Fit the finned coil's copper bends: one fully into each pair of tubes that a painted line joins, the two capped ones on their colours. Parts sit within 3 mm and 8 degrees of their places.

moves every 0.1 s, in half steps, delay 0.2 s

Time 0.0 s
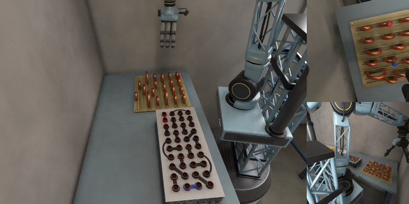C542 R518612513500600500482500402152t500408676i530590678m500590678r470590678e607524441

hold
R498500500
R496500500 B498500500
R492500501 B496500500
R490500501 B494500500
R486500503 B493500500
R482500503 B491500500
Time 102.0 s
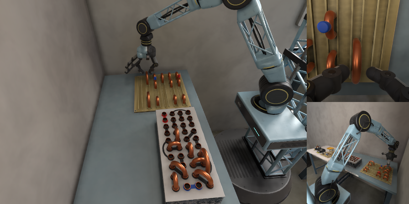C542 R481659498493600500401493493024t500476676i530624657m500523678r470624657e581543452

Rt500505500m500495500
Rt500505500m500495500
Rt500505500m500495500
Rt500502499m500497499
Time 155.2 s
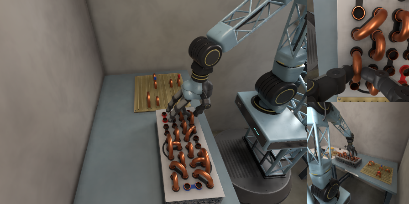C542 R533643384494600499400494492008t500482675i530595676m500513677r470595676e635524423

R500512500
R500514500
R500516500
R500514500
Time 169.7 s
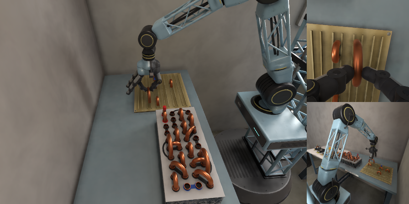C542 R486648441493600499401493487009t500482675i530606671m500515677r470608670e596533429

R528466468500460500500r500498501
R528474468500460498500i500496502r500494503
R530478468500460498500
R530480466500460500500
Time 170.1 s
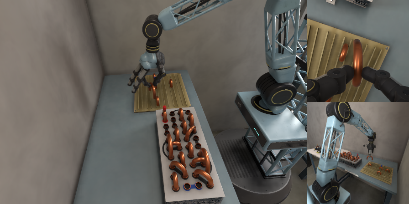C542 R491638435493600498408492462009t500482675i530602674m500515677r470607670e605530428

R530482466500460500500i500498501r500495503
R532486464500460500500i500498501r500495503
R533488462500460500500
R533488462500460500500
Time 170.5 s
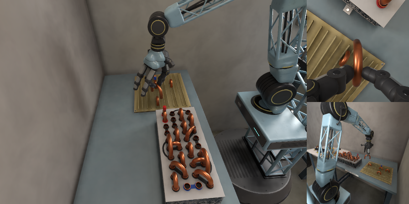C542 R498634428494600496423493437009t500482675i530599675m500515677r470601674e611528428

R530488464500460498500
R530488464500460498500
R530488464500460500500
R532486464500462500500
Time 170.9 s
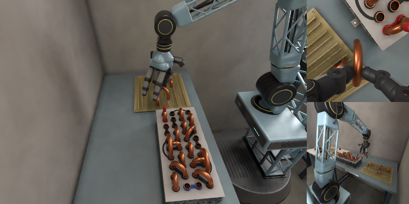C542 R504631420495600495444493418009t500482675i530598675m500515677r470597676e618526427

R532486464500462500500
R531488462500460500500
R533490462500460500500
R539492458500460500500
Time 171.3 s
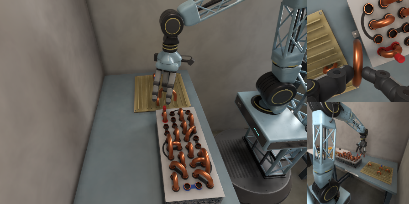C542 R511629413496600494469494405009t500482675i530598675m500515677r470597676e623525426

R541496453500462500500
R544512449500468500500
R539532455500476498500
R526536472
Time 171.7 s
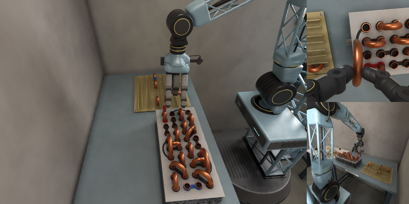C542 R520627403498600494500494400009t500482675i530598675m500515677r470597676e631524425

R511528489
R502516498498500500500
R500506500
hold
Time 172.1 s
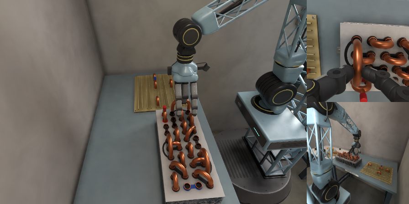C542 R524633398499600494508494400009t500482675i530598675m500515677r470597676e631524425

hold
Rt500515494m500476490r500501499
R498504502t500523489m500465481r500502499
R498508504t500524488m500463479r500501499
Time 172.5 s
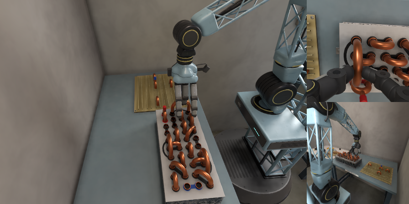C542 R524634398499600493508494401009t500482675i530598675m500515677r470597676e631524425

R498512504498502500500t500525488i500499500r500499500
R500512502r500499500
R500512502500500500500i500499500r500498501
R500510500t500524488i500498501r500498501
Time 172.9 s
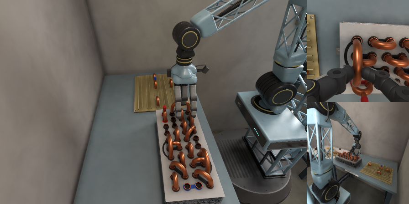C542 R524636398499600493507493401008t500483675i530597676m500514677r470597675e630524425

R500510500
R500512500
R500514500
R500516500
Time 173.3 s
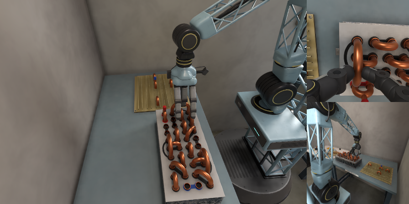C542 R524638398499600493507493401008t500483675i530595676m500515677r470595676e629524425

R500514500
hold
hold
R500504500t500512495m500480492
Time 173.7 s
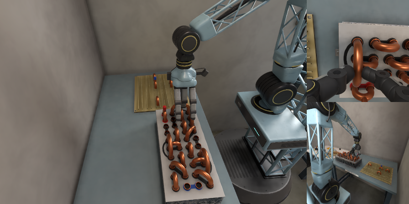C542 R524639398499600493507493401008t500483675i530595677m500515677r470595676e628524425

R498500500t500501500m500499500
Rt500499500m500501500
R500498502
R500486502t500499499m500500499
R498468504
R493450520500504500500t500495500i500502499m500504500r500502499
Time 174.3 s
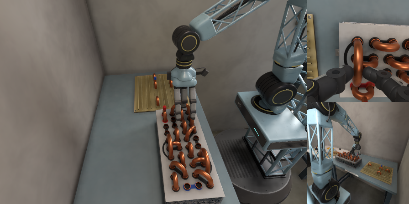C542 R524639398499600493507493401013t500481675i530595677m500518678r470595676e629524425

R487442543500508500500t500491501i500516491m500509501r500515492
R479460575500516500500t500490501i500517491m500510501r500522487
R474488596500524498500i500517490r500522485
R471512600500534498500i500515489r500514490
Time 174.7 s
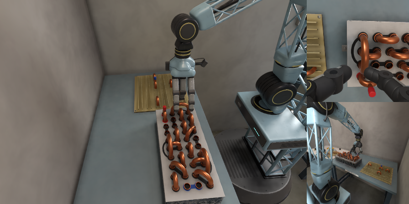C542 R522629404498600493504493400022t500477675i530602673m500522678r470602673e631524425

R472518592500538500500i500511491r500510492
R476518583502540500500i500510492
R477518577502540500500i500506495
R479518575502542500500r500502498
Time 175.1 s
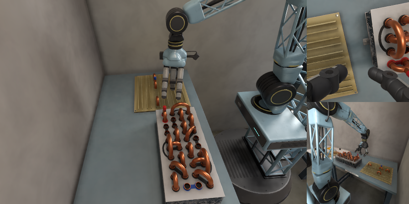C542 R516630423497600493480492402033t500471676i530620661m500527678r470622659e628524427

R479518575500540500500
R479520573500540500500i500502498
R479518575500540500500
R481516573502540500500
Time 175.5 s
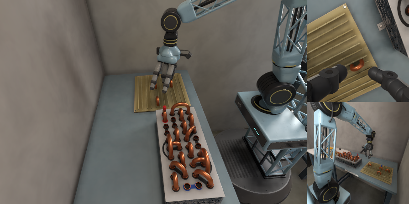C542 R511634439496600494453493412033t500471676i530622660m500527678r470624657e623525429

R479518575502540500500
R477518573502540500500
R479518573500540500500
R479518575500540500500
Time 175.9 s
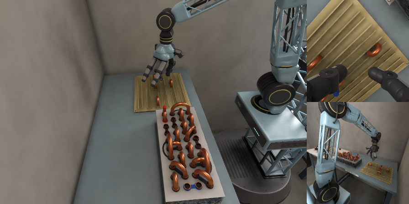C542 R507638454495600495430493429033t500471676i530622659m500527678r470625657e616527432

R479518575500540500500
R477518573502540502500
R479518575502540502500
R479520577502540500500
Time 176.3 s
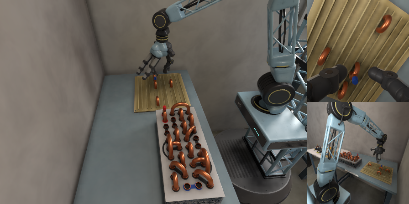C542 R502642469494600496413493452033t500471676i530622659m500527678r470625657e609529435

R476522583500538500500
R474530590500536500500
R474536596500532500500
R475552580502524500500
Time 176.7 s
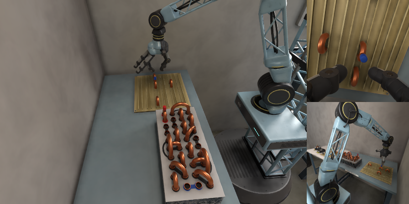C542 R498646485493600498403493478033t500471676i530622659m500527678r470625657e600532439

R482560559502514502500
R492550530502506502500
R497534512
R500518500
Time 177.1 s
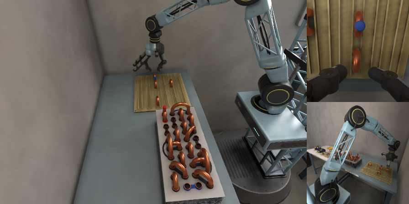C542 R493656500493600499400493493033t500471676i530622659m500527678r470625657e588538446

hold
hold
hold
hold
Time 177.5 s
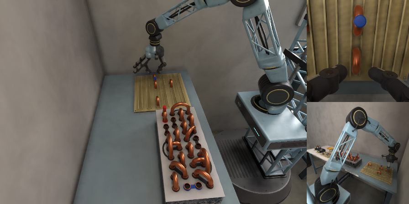C542 R493660501493600500400493493033t500471676i530622659m500527678r470625657e586540447

R500514500t500501500i500502498m500498500
R500528498t500504500m500495500
R500534498
R502524500t500504500i500503497m500495500
R502512500t500504500m500495500
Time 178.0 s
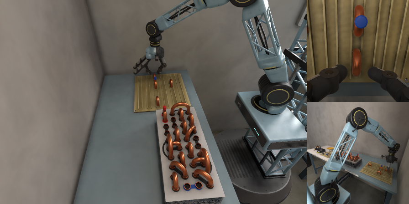C542 R493663501493600500400493493031t500472676i530622660m500526678r470625657e585540447

Rt500504500m500495500
Rt500504500m500495500
R500500500t500504500m500494500
Rt500504501m500495500
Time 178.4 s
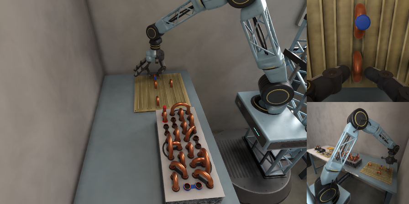C542 R493666501493600500400493493019t500477676i530621660m500519678r470625657e584541448

Rt500504501m500494500
Rt500501499m500496498
Rt500506497i500501499m500488495r500495504
Rt500511495i500497503m500481491r500493506
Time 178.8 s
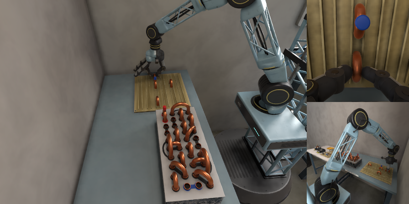C542 R493666501493600500400493493013t500480676i530621660m500516679r470625657e584541448

Rt500513495i500493506m500480491r500493506
R500498500t500513495i500492506m500480491r500492506
R500484500i500492506r500492506
R500466498t500513495i500494504r500492506
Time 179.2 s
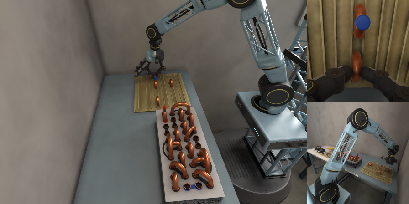C542 R493666501493600500400493493010t500480676i530618663m500513678r470619662e584541448

R503436490i500494504r500492505
R504414476i500495503r500492505
R509410451i500495503r500492505
R513422425i500495503r500492505
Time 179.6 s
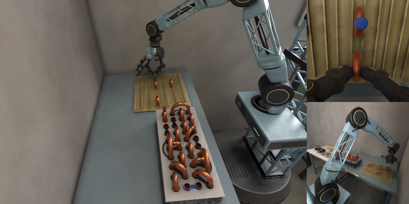C542 R493660500493600500400493493010t500480675i530609669m500513678r470610668e587539447

R517442403i500495503r500492504
R517458393
R519472389
R519478389498500498500r500496501
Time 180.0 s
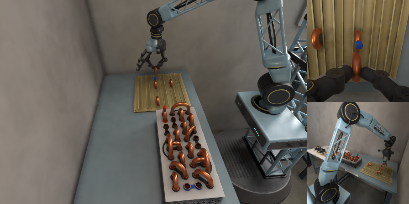C542 R496643486492600500401492493010t500480675i530604672m500513678r470601674e598533439

R520480387
R520482387
R520480387500500498500
R520480387
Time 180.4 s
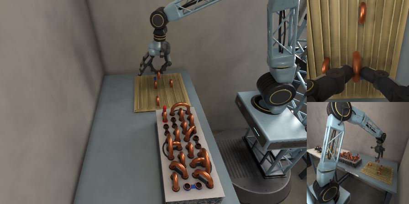C542 R500638461493600500400493493010t500480675i530602674m500513678r470594676e611528431

R520480385
R522480387498500498500
R520480387
R518480387500500498500
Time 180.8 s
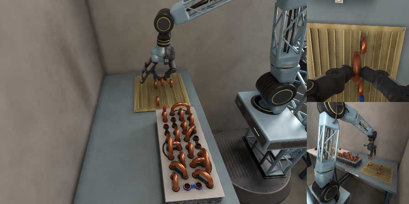C542 R504635441494600500400494494010t500480675i530602674m500513678r470594676e617527428

R520480387
R520482387
R520484387
R520486387
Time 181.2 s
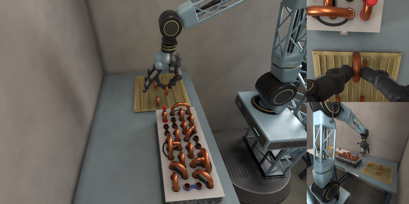C542 R509630414494600501400495494010t500480675i530602674m500513678r470594676e623525424

R519500389498498498500
R517520397
R513548423
R509562453
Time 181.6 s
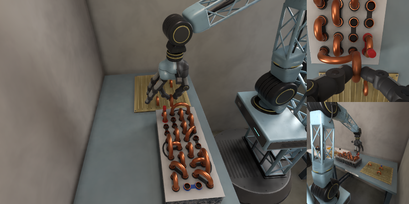C542 R513629392495600501400495493010t500480675i530602674m500513678r470594676e622526421

R503556480
R500538494
R502518500
hold
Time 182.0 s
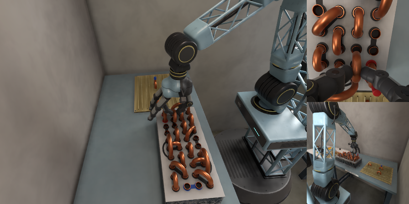C542 R514639383496600500400496493010t500480675i530602674m500513678r470594676e619526419

hold
R500498502
hold
hold
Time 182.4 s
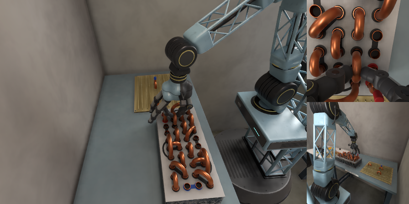C542 R515641382495600500400495493010t500480675i530602674m500513678r470594676e618527419

R500502502t500520491m500472486r500502499
R498506502t500525488m500464480r500502500
R498510502t500525487m500464479r500501500
R500510500t500525488m500463479
R500510500i500499500
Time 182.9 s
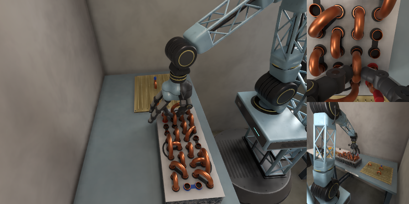C542 R515642383495600500400495493009t500481675i530602674m500513678r470595676e618527419

R500510500
R500512500
R500510500i500497501r500499500
R500512502
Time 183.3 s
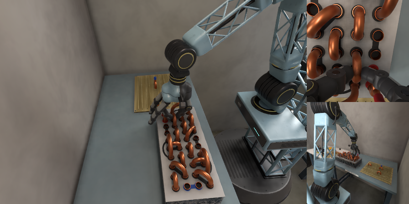C542 R514644383495600500400495493008t500482675i530601674m500513678r470595676e617527418

R500514502i500496502
R502514502i500496502
hold
hold
